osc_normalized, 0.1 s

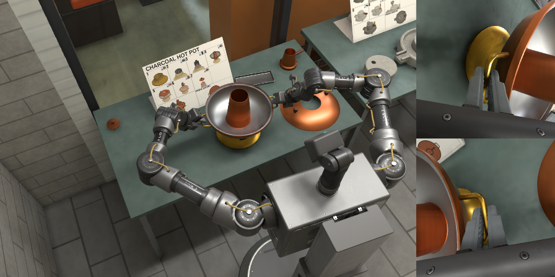R 639 -105 159, 52 29 -80, 0 -94 -34, 8. L 647 246 161, 24 -62 -74, -4 -77 64, 8. Base. Camera -397 496 1623, 54 -14 -83, -31 -95 -4

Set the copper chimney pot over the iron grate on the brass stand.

[0.000, 0.001, -0.028, 0.000, 0.000, 0.000, 0.99, -0.002, 0.001, -0.031, 0.000, 0.000, 0.000, 1.00, 0.000, 0.000, 0.000]
